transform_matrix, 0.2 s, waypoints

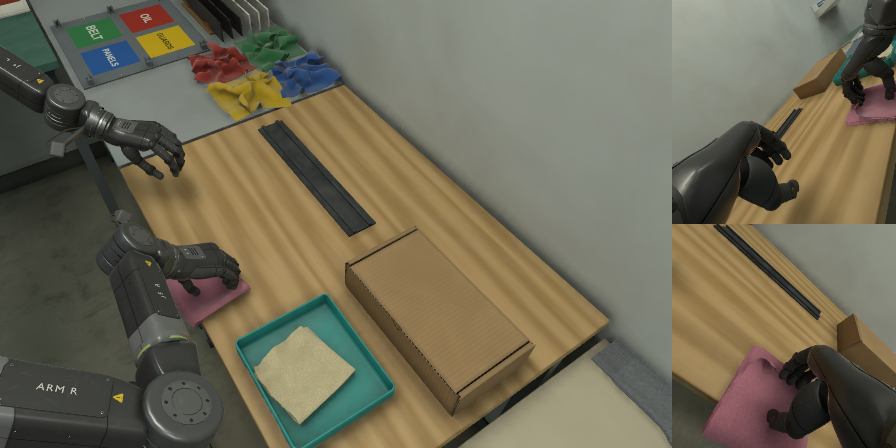R 400 -45 17, 2 0 -100, 100 4 2, 43, tips 15 18 124, 21 76 125, 4 75 125, -12 76 122, -27 78 109. L 429 205 97, 32 -26 -91, -70 58 -41, 28, tips 15 -25 124, 21 -68 126, 4 -69 125, -13 -69 122, -28 -71 109. Base. Camera 298 -649 841, 36 55 -76, 84 -54 0
right matrix: -0.044 0.999 0.017 0.400 0.999 0.044 0.000 -0.045 -0.001 0.017 -1.000 0.017; gripper: 0.043; thumb: 0.015 0.018 0.124; index: 0.021 0.076 0.125; middle: 0.004 0.075 0.125; ring: -0.012 0.076 0.122; little: -0.027 0.078 0.109
left matrix: -0.641 -0.699 0.317 0.429 -0.767 0.584 -0.264 0.205 0.000 -0.412 -0.911 0.097; gripper: 0.028; thumb: 0.015 -0.025 0.124; index: 0.021 -0.068 0.126; middle: 0.004 -0.069 0.125; ring: -0.013 -0.069 0.122; little: -0.028 -0.071 0.109
base: 0.000 0.000 0.000

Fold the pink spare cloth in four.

right matrix: -0.035 0.999 0.017 0.393 0.999 0.035 -0.001 -0.045 -0.002 0.017 -1.000 0.016; gripper: 0.046; thumb: 0.015 0.015 0.125; index: 0.021 0.076 0.126; middle: 0.004 0.076 0.125
left matrix: -0.641 -0.699 0.317 0.430 -0.768 0.584 -0.264 0.204 -0.001 -0.413 -0.911 0.097; thumb: 0.015 -0.024 0.124; little: -0.028 -0.072 0.109
